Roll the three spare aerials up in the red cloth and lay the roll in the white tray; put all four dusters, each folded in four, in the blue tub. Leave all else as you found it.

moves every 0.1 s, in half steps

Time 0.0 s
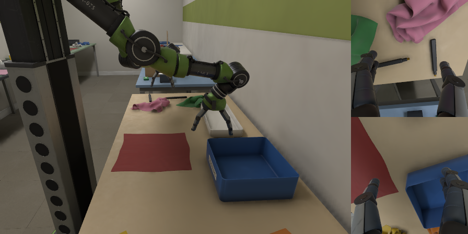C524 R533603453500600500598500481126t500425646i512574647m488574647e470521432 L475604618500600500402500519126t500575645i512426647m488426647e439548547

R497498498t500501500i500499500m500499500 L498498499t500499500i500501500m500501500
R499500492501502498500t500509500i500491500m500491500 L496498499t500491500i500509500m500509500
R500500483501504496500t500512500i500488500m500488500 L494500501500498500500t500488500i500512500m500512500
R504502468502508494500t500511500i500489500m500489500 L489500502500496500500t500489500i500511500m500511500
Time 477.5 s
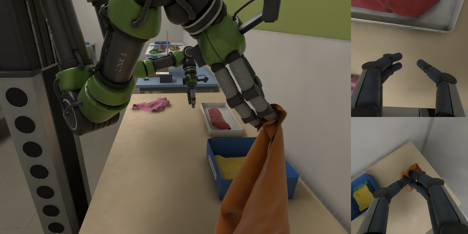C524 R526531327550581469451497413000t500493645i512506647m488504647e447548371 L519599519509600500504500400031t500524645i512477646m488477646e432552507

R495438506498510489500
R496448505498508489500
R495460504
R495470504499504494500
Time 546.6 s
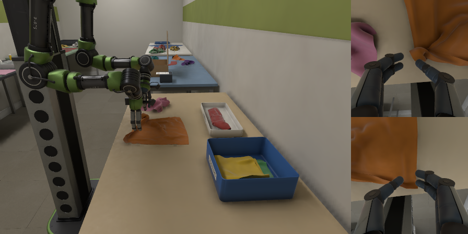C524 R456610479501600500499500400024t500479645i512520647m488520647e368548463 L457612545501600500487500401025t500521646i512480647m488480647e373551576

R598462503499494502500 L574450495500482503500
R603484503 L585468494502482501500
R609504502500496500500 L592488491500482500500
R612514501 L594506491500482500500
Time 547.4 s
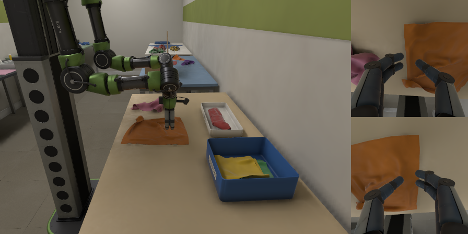C524 R492611479499600500503500400024t500479645i512520647m488520647e404552462 L487611542499600500508500400025t500521646i512480647m488480647e399552572

R594526501 L579532492500486497500
R579534502 L561540496500490497500
R554542501 L541546498500492500500
R536546502 L527544500
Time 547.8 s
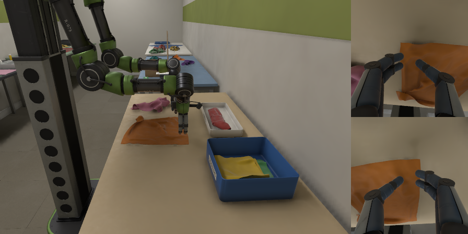C524 R505617479500600500504500400024t500479645i512520647m488520647e419550462 L497618541499600500514500401025t500521646i512480647m488480647e409551570

R519542502500500500500 L517538500
R512532501 L510528500500498497500
R506520502 L504516501
L500508500
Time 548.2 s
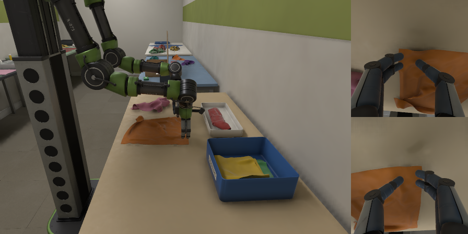C524 R507622480500600500504500400024t500479645i512520647m488520647e423549462 L499622541500600500515500401025t500521646i512480647m488480647e412550570

hold
hold
R498498499
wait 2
R496508499 L497508500
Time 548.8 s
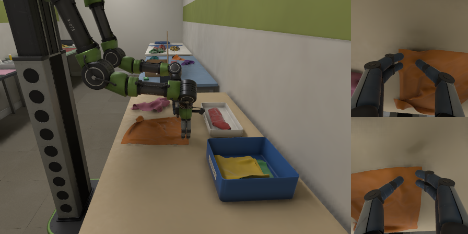C524 R507623480500600500504500400024t500479645i512520647m488520647e423549462 L499623541500600500515500401025t500521646i512480647m488480647e412550570

R492518497 L496518499
R491524496 L496524499
R491524496 L494524498
R494518498 L496518499
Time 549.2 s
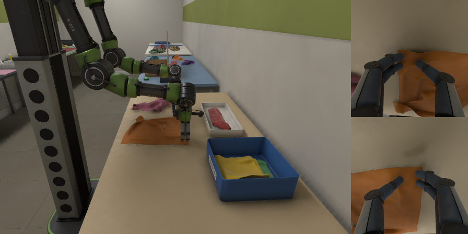C524 R506626479500600500504500400024t500479645i512520647m488520647e423549462 L499626541500600500515500401025t500521646i512480647m488480647e413550570

hold
hold
R498498499
hold
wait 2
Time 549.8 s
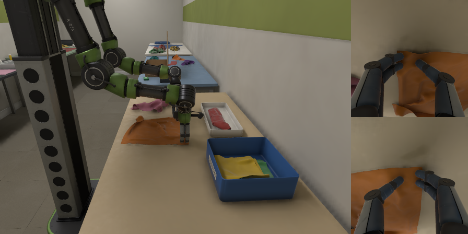C524 R506627479500600500504500400024t500479645i512520647m488520647e423549462 L499627541500600500515500401025t500521646i512480647m488480647e413550570

hold
L497498500
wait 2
R499500502
R499502502 L497502500
R499504502 L497504500
R498504499 L498506499
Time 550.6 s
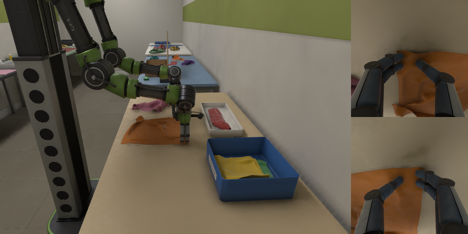C524 R506628479500600500504500400024t500479645i512520647m488520647e423549462 L499628541500600500515500401025t500521646i512480647m488480647e413550570

R498504499 L498506499
R498506499
hold
Rm500501500
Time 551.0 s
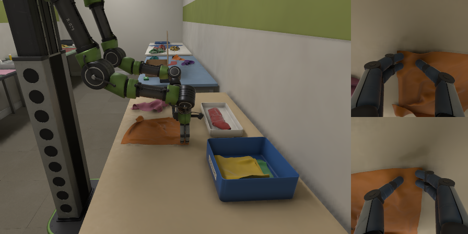C524 R506628479500600500504500400024t500479645i512520646m488519646e424548462 L499628541501600500515500401024t500521645i512480647m488480647e413550570

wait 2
R499504502t500504500i500496500m500496500 Lt500495500i500505500m500505500
R498504503 L498504496
R498504506t500504500i500496500 L499504494t500495500i500505500
R497504508t500504501i500496501m500496501 L498504493t500495500i500505500m500504500
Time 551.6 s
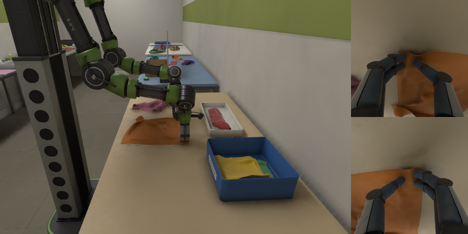C524 R506628479500600500504500400016t500483645i512516646m488516646e424549462 L499628540500600500515500401014t500516645i512485646m488485646e413550570

R497504508t500504501i500496501 L498502493t500495500i500505500m500504500
R496504509t500504500i500496500m500496500 L498502493t500495500m500504500
R496504509t500505500i500495500m500495500 L499504492t500495500i500504500m500504500
R496504509t500505500i500495500m500495500 Lt500495500i500504500m500504500
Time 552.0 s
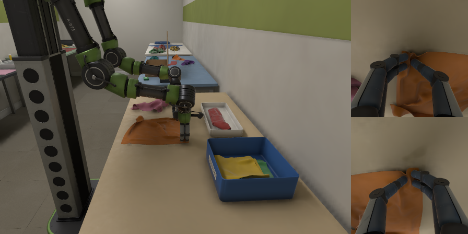C524 R506628481500600500504500400006t500488645i512511646m488511646e424549462 L499628539500600500515499401004t500510645i512490646m488489646e413550569

Rt500504500m500496500 L499504494t500496500i500504500m500504500
Rt500505500i500495500m500496500 Lt500496500i500504500m500504500
Rt500505500i500495500m500495500 Lt500495500i500505500m500504500
Rt500505500i500495500 Lt500497500m500505500
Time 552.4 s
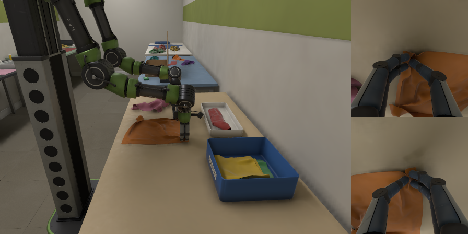C524 R506628481500600500504500400000t500491646i512507647m488508647e424549463 L499628538500600499515499401000t500508646i512492647m488492647e414550569

Rt500500499i500494500m500495500 Lt500500499i500506500m500505500
Rt500500499i500493499m500494499 Lt500500499i500502499m500506499
R497506500i500498499m500493499 Lm500506499
Rt500509497i500495498m500495498 Lt500492497i500505498m500504498
Rt500519491i500487493m500488494 Lt500482492i500514494m500512494
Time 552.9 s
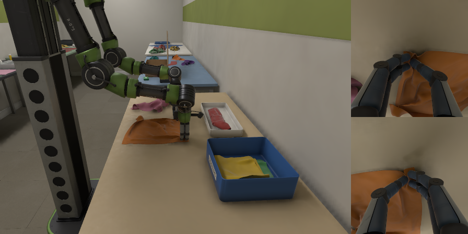C524 R506628481500600500504500400000t500489646i512505647m488504647e424549463 L499628538500600500515500401000t500510646i512493647m488495647e414550569

Rt500528484i500479489m500481489 Lt500473484i500521489m500519489
Rt500530482i500477487m500479487 Lt500472483i500523488m500521488
Rm500479488
Rt500527484i500479488m500481489
hold
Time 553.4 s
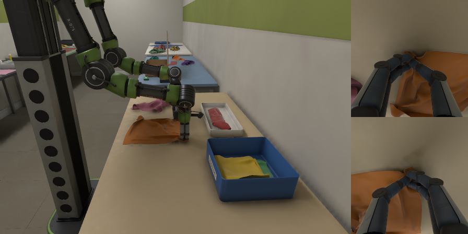C524 R506628481500600500504500400000t500493645i512504646m488503646e424549463 L499628538500600500515500401000t500507645i512495646m488497646e414550569

R497494500 L497494500
R497478500500500497500 L499478502501502498500
R497462500501500496500 L500460503501502496500
R496446502500500493500 L500446503500504493500
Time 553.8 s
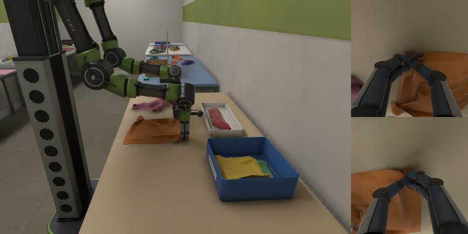C524 R506626481501600500504500400000t500493645i512504646m488503646e422549463 L499625538501600500514500401000t500507645i512495646m488497646e413550569

R496438502500500493500 L500440503500504493500
R498432503500500493500 L502434504500504493500
R500430503500500490500 L506430505502504491500
R504428505500500490500 L507428508500504490500
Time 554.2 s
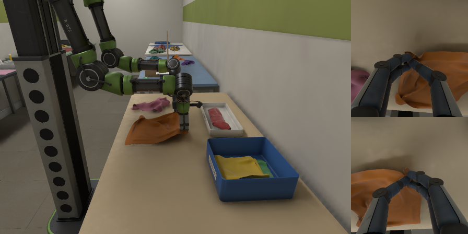C524 R506615482506600500504500400000t500493645i512504646m488503646e418550463 L500615539506600500512499401000t500507645i512495646m488497646e410551570

R505426506501500488500 L508426509501504488500
R505422506501500488500 L510422510501504488500
R508418509501500486500 L514420511502502487500
R510418513501500486500 L518418513501502486500
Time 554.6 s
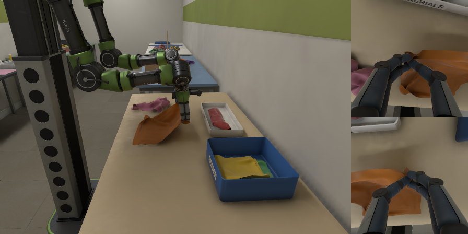C524 R507602483513599501504500400000t500493645i512504646m488503646e415551463 L502603541512599501510499400000t500507645i512495646m488497646e408551570

R514418515501500486500 L519416514501502486500
R515418516501500486500 L522416517501504486500
R518416516501500486500 L524416518501504486500
R520416517501500486500 L526416519501504486500
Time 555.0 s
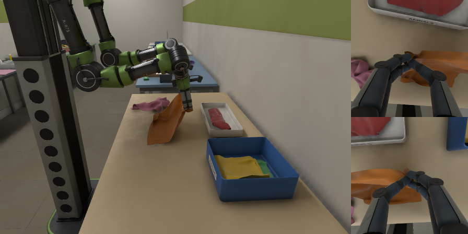C524 R510589485521598501504500400000t500493645i512504646m488503646e415551463 L506589543521598501508499400000t500507645i512495646m488497646e409551571

R520416517501500486500 L525418516501504486500
R521418516501500486500 L525418516502502487500
R521418516501500486500 L526420515504502485500
R522420514499500484500 L526420515502502484500
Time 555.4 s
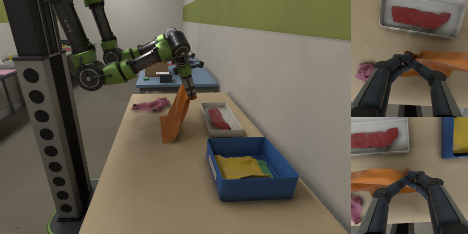C524 R514575488529596501504500400000t500493645i512504646m488503646e417550464 L511575546528596501506499400000t500506644i512495646m488497646e412550571

R522424514499500484500 L526424515502502484500
R523426512501500486500 L526426515501502486500
R523430512501500486500 L528428513501502486500
R524432511501500486500 L529432512501502486500
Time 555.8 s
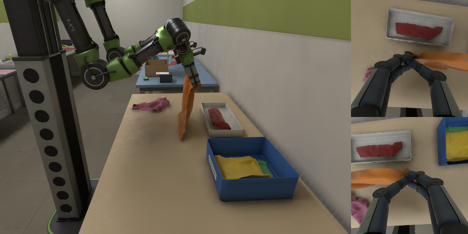C524 R519563490537593501504500400000t500494645i512504646m488503646e421549465 L516563548537593501505499400000t500506644i512495646m488497646e417549571

R524436511501500486500 L527436510501500486500
R524440511501500486500 L527440510502500487500
R523444510501500488500 L524446511501500488500
R521448508501500488500 L523450510501502488500
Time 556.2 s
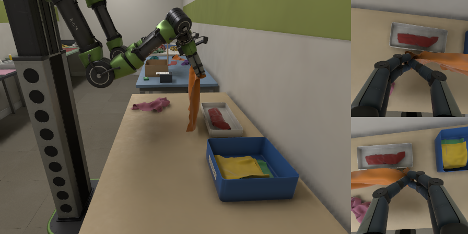C524 R523553492544590502504500400000t500494645i512504646m488503646e426548465 L521553550544590502505500400000t500506644i512495646m488497646e422548571

R515460506 L517462508
R509474504499500494500 L509474504
R503488502500500497500 L503488502500500497500
hold
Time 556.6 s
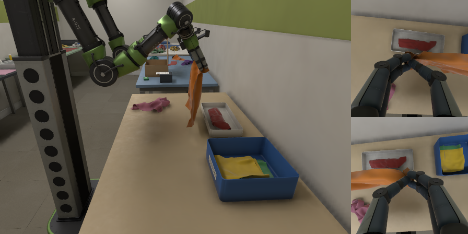C524 R526548493547588502504500400000t500494645i512504646m488503646e429547466 L523548551546589502504500400000t500506644i512495646m488497646e425547571

L498498499
hold
hold
hold
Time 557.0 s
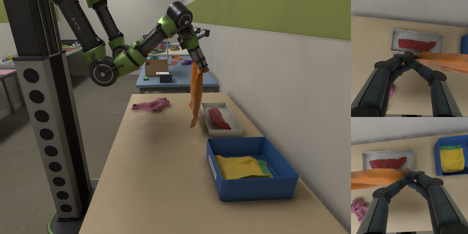C524 R526548493547588502504500400000t500494645i512504646m488503646e429547466 L523548551547588502504500400000t500506644i512495646m488497646e424547571

hold
hold
hold
hold
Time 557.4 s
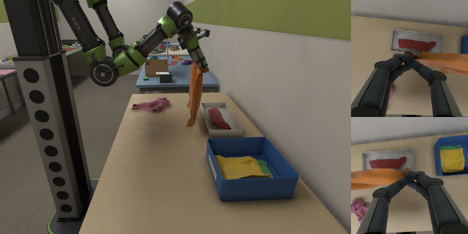C524 R526548493547588502504500400000t500494645i512504646m488503646e429547466 L524548551547588502504500400000t500506644i512495646m488497646e424547571

hold
L497498500
hold
hold
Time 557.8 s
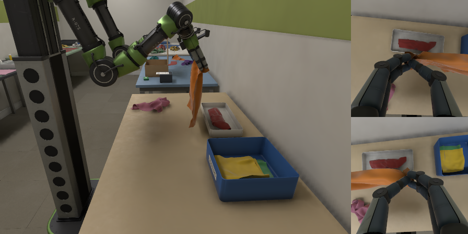C524 R526548493547588502504500400000t500494645i512504646m488503646e429547466 L523548551547588502504500400000t500506644i512495646m488497646e424547571

hold
hold
hold
hold
hold
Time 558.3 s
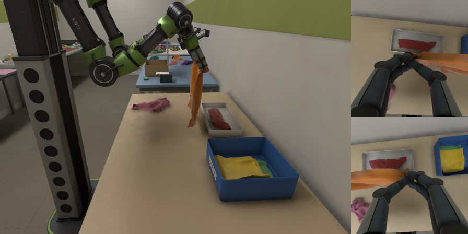C524 R526548493547588502504500400000t500494645i512504646m488503646e429547466 L523548551547588502504500400000t500506644i512495646m488497646e424547571

hold
hold
hold
hold
R496506499 L496506499
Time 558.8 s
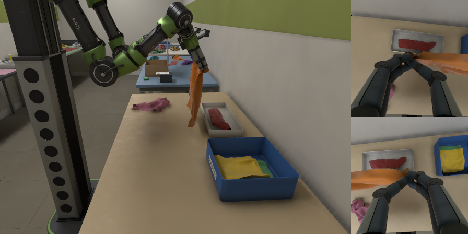C524 R526548493547588502504500400000t500494645i512504646m488503646e429547466 L523548551547588502504500400000t500506644i512495646m488497646e424547571

R496516499499500502500 L496514499500500503500
R493528500500500503500 L493528500
R490536500499500504500 L490536500501500506500
R481544498500500507500 L481546498500500507500
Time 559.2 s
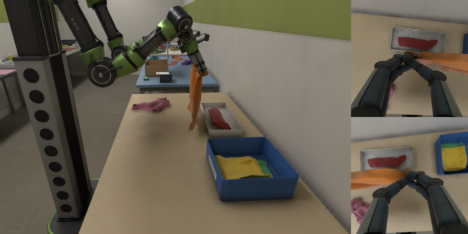C524 R525553493545589502504500400000t500494645i512504646m488503646e427547466 L522553551545589502504500400000t500506644i512495646m488497646e423547571

R470550497500500507500 L471548498500500507500
R454550498500500510500 L454548498500500510500
R440546497500500510500 L440546497500500510500
R431542498500500513500 L430542497499500512500
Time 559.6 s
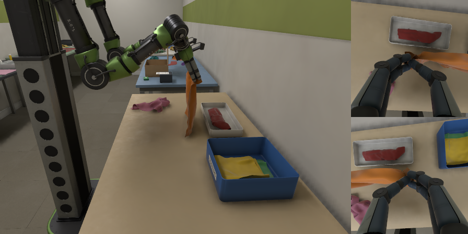C524 R517561492540592502504500400000t500494645i512504646m488503646e420549465 L515561550540592502504500400000t500506644i512495646m488497646e416549571

R427542497500500513500 L427542497499500512500
R428542496500500513500 L427542497500500513500
R430544497498500513500 L430544497500500513500
R432548497498500513500 L434548498500500513500
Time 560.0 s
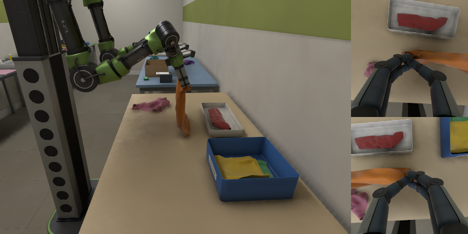C524 R506568492534594501504500400000t500494645i512504646m488503645e411551464 L503568550534594502504500400000t500506644i512495646m488497646e407551572

R435552496499500512500 L437552497499500512500
R438556496500500513500 L438556496499500512500
R440556497500500513500 L440556497499500512500
R440556497499500512500 L440558497500500513500
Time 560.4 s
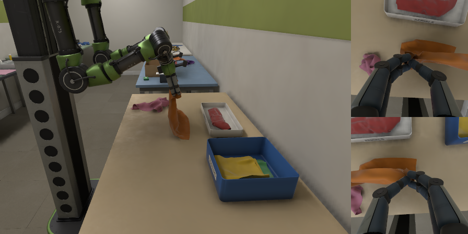C524 R496578491527596501504500400000t500494645i512504646m488502645e402553463 L493578550527596501504500400000t500506644i512495646m488497646e397553572

R440558497499500512500 L440558497500500513500
R440558497500500510500 L440558497499500512500
R440558497500500510500 L440556497499500512500
R438556499500500510500 L437554497499500512500
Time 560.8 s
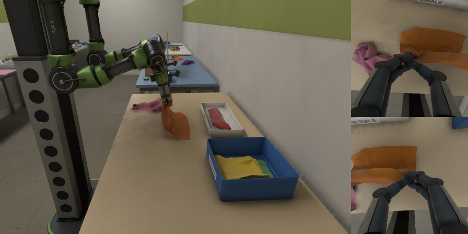C524 R486587491521598501504500400000t500494645i512504646m488502645e393553462 L484587549520598501504500400000t500506644i512495646m488497646e389553573

R437552497499500512500 L437552497500500510500
R437542497500500510500 L437544497500500507500
R440534497500500507500 L440534497500500507500
R447526497 L446524499
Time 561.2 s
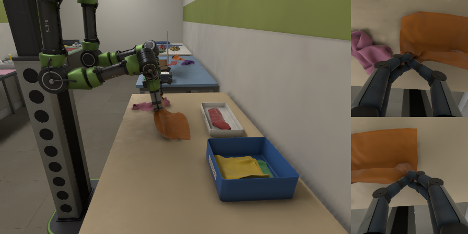C524 R476595491516599501504500400000t500494645i512504646m488502645e384552461 L474595549516599501504500400000t500506644i512495646m488497645e380552574

R454520498499500504500 L454520498499500504500
R464514498 L464514498
R473510500500500503500 L473510500500500503500
L483506500
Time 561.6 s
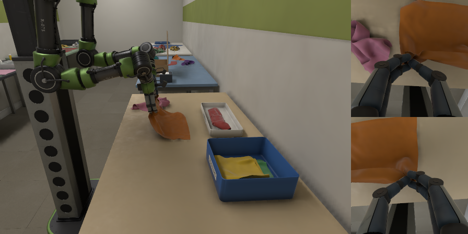C524 R470597490514599500504500400000t500494645i512504646m488502645e379551460 L468597548514599500504500400000t500506644i512495646m488497645e374551574

hold
hold
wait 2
R492500497 L494500498
R488502496 L490500497499500502500
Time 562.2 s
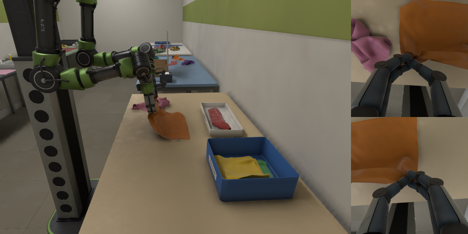C524 R470597490514599501505500400000t500494645i512504646m488502645e378551460 L467597548514599501505500400000t500506644i512495646m488497645e373551575

R479502494500500503500 L481502496
R473504492499500504500 L475504494500500503500
R472504491 L472506491500500503500
R472506491499500504500 L472506491499500504500
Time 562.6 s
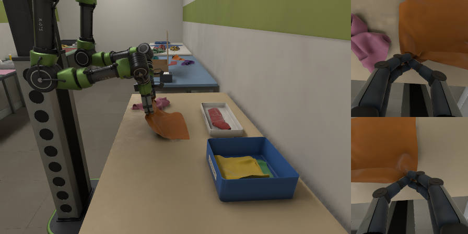C524 R466598489512599500505500400000t500494645i512504646m488502645e375550459 L464598547513599500505500400000t500506644i512495646m488497645e371550575

R476504492 L476504492499500504500
R482502494500500503500 L480502493
R488502496
hold
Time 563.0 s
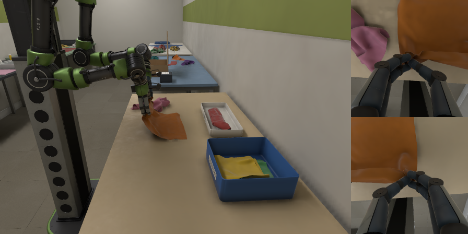C524 R463599488511599500505500400000t500494645i512504646m488502645e372550459 L461599546511599500505500400000t500506644i512495646m488497645e369550576

hold
hold
R503500500500500497500 L502500501501500498500
R507500500501500496500 L504502501501500496500
R513502502500500493500 L506502502500500493500
